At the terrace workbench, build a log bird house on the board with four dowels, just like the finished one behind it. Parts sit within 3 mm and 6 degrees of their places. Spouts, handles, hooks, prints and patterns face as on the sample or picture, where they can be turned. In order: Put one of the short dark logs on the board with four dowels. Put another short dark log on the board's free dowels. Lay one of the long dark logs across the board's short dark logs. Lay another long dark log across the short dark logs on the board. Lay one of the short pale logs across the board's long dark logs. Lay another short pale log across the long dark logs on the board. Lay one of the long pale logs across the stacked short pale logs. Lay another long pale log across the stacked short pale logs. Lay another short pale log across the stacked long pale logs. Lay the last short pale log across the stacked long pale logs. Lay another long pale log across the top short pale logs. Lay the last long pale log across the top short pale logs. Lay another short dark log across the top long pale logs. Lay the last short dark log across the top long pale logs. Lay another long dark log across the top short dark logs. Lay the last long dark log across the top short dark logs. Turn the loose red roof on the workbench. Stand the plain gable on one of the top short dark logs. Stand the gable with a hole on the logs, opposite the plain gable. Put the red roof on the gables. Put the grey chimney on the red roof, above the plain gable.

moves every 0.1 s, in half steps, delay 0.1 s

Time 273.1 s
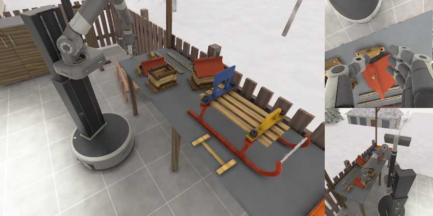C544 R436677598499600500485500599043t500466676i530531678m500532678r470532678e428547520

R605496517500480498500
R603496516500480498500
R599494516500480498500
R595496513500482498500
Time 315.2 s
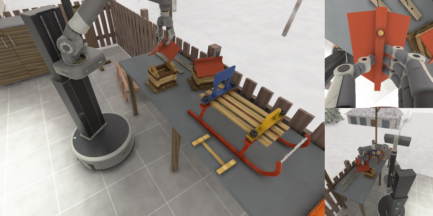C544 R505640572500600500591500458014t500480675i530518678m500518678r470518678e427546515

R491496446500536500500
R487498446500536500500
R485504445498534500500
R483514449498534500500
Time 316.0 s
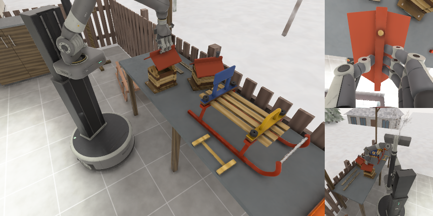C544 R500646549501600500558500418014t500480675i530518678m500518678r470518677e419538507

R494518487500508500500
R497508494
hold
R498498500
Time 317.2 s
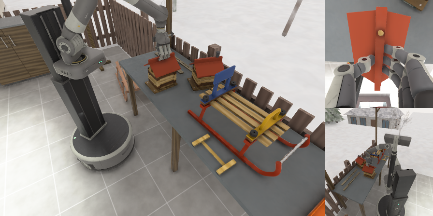C544 R498658546501600497551497414014t500480675i530517678m500518678r470518677e421540507

R498520500e510510499
R500514500e506506501
R500506500e504502501
hold
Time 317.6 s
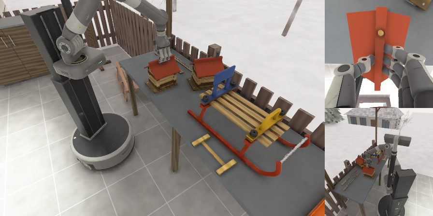C544 R498663546502600497551497414014t500480675i530517678m500518678r470518677e423542506

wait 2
R498500500t500512496i500492497m500493498r500494498
Rt500504498i500497499m500497499r500498499
Rt500499500i500501500m500501500r500501500
R500500500t500498500i500502500m500502500r500502500
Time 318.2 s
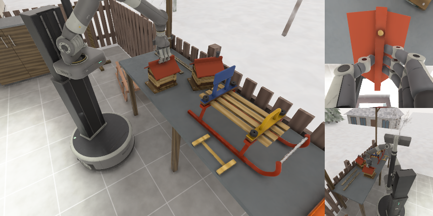C544 R498663546502600497551497414016t500479675i530518678m500518678r470519678e423542506

Rt500497500i500503500m500503500r500503500
Rt500497500i500503500m500503500r500503500
hold
Ri500503500m500503500r500502500
Rt500499500
Rt500498500i500502500r500501500
Rr500501500
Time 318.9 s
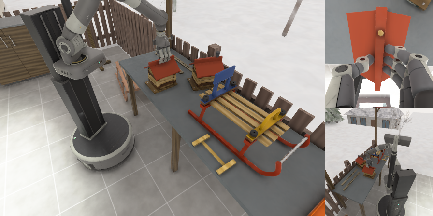C544 R498663546502600497551497414025t500476675i530523678m500523678r470523678e423542506

hold
hold
R500490500t500495500i500505500m500505500r500505500
R500480498t500492500i500508500m500508500r500508500
R499464496500502500500
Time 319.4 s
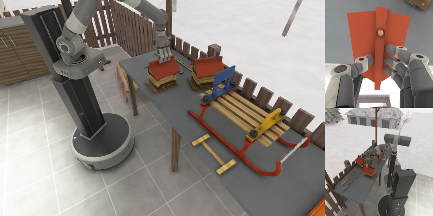C544 R498661546502600497551497414033t500471675i530527678m500527678r470527678e422541506

R499450490500504500500
R502446474502510502500
R502450458502516502500
R502456440502522500500
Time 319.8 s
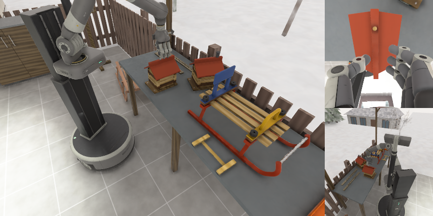C544 R498651542501600498546498411042t500466675i530531678m500531678r470531678e418538506

R502460430502526500500
R502468432502524502500
R502474442502522502500
R503478452502518500500
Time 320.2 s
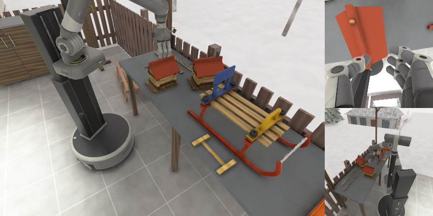C544 R499643528500600499529499404042t500466675i530532678m500532678r470531678e412534502

R499482464502514500500
R500488474500508500500
R502492484500506500500
R501496492
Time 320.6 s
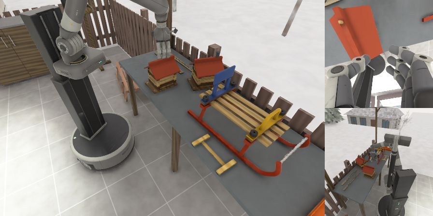C544 R499639521500600500520500402042t500466675i530532678m500532678r470531678e410533499

hold
hold
hold
B501500501
B506500506
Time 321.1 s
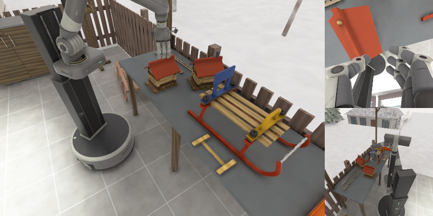C544 R499639520500600500519500402042t500466675i530532678m500532678r470531678e409533499

B515500514
B526501523
R504502501 B537501532
B546502539
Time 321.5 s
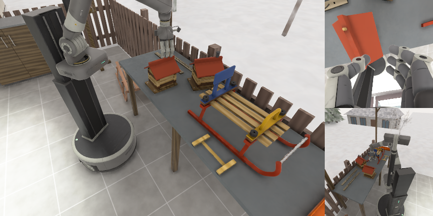C544 R506639525501600501525500403042t500466675i530532678m500532678r470531678e416533499

B554502546
B559503551
B563503554
R500500502 B565503556
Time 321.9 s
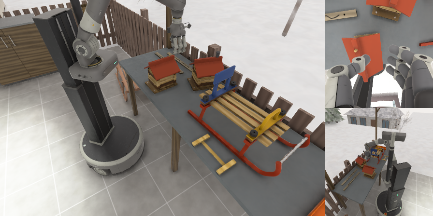C544 R526639538500600501539501408042t500466675i530532678m500532678r470531678e439533499

R500500502 B566503556
B564503556
B560503552
B554503547
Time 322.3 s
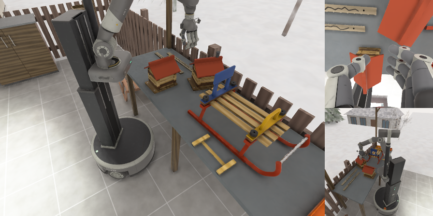C544 R546639557500600501554500416042t500466675i530532678m500532678r470531678e467533504

B547502540
B538502532
R498498498 B528501524
B518501514
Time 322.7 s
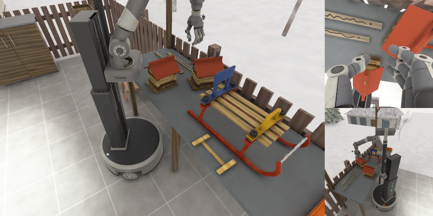C544 R557639573500600501564501423042t500466675i530532678m500532678r470531678e487533511

R499498496
hold
hold
hold
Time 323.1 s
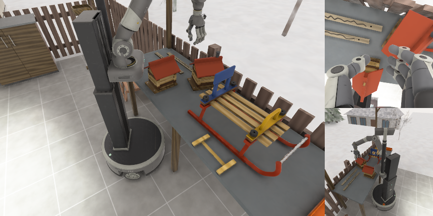C544 R559639574500600501564500423042t500466675i530532678m500532678r470531678e491533512

hold
hold
hold
R505500495500502500500
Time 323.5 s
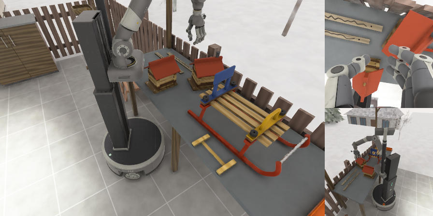C544 R559639574500600501565500424042t500466675i530532678m500532678r470531678e491533513

R514500486500506500500
R526502473500510500500
R538502461500516500500
R554502449500522500500
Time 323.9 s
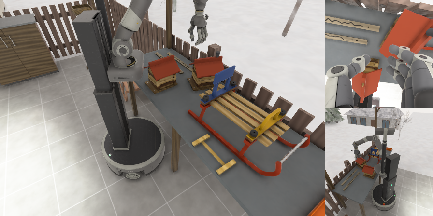C544 R563639570500600500560500420042t500466675i530532678m500532678r470531678e492533512

R565502438500526500500
R573504429500530500500
R575504424500530500500
R578504422500530500500
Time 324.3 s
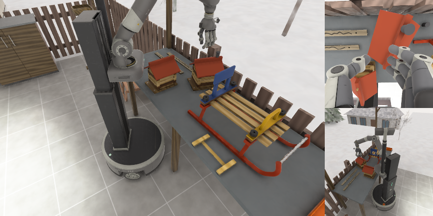C544 R578640556500600501542501409042t500466675i530532678m500532678r470531678e497536509

R577502424500532500500
R577502426500532500500
R577504426498530498500
R573512427498530498500
